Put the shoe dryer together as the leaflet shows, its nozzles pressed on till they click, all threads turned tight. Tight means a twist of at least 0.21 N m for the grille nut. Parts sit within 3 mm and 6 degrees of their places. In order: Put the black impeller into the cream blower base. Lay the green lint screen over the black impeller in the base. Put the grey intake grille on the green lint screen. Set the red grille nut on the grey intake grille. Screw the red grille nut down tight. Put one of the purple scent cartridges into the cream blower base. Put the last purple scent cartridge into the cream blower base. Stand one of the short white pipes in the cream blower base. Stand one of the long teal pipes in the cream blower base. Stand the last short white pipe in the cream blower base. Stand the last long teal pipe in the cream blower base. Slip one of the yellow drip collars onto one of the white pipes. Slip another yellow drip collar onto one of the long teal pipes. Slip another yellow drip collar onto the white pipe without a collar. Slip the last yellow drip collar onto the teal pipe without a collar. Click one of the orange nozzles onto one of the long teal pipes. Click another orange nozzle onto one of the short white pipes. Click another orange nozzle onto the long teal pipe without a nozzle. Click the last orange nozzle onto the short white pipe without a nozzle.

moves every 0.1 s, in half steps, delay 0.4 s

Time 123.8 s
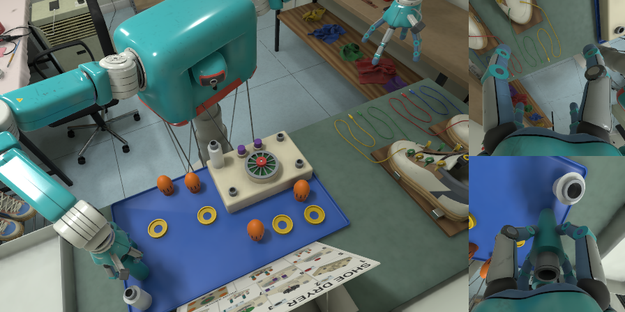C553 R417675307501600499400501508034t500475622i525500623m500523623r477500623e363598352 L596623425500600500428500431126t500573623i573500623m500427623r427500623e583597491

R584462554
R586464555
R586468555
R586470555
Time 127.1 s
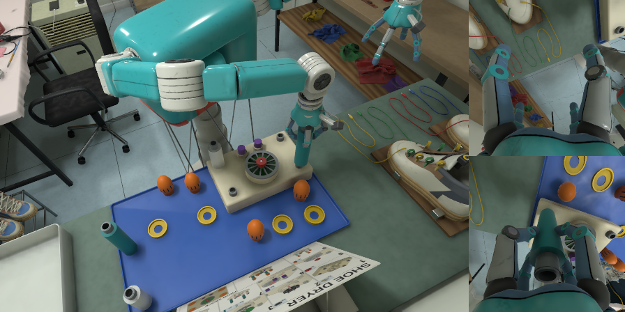C553 R535658382501600500400501508032t500477622i524500622m500522622r478500623e465591363 L596623425500600500428500431126t500573623i573500623m500427623r427500623e583596491

R499508502
hold
hold
R499508502
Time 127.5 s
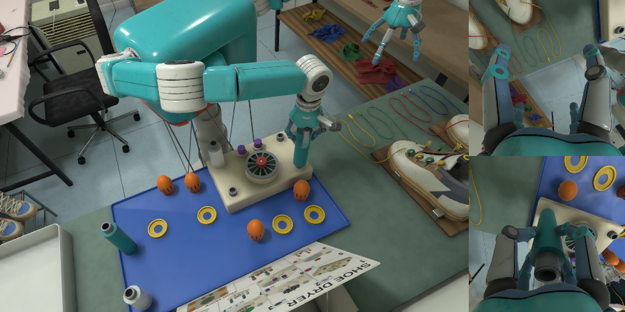C553 R535660382501600500400501508032t500477622i524500622m500522622r478500623e465592363 L596623425500600500428500431126t500573623i573500623m500427623r427500623e583596491

R499520502
hold
R497502501
hold
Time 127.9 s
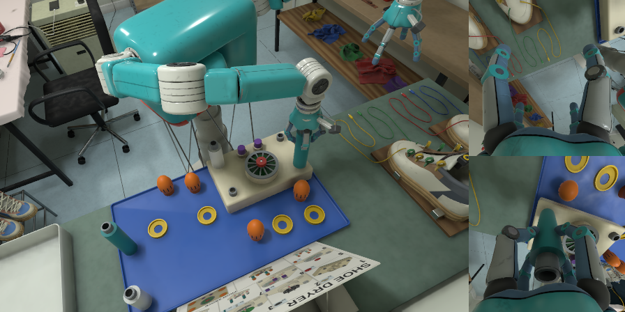C553 R535661383501600500400501508032t500477622i524500622m500522622r478500623e466592363 L596623425500600500428500431126t500573623i573500623m500427623r427500623e583596491

hold
R499498502t500523487i466500480m500468479r534500478
R499496502t500508497i487500495m500487495r513500495
Rt500499500i501500500m500501500r499500500
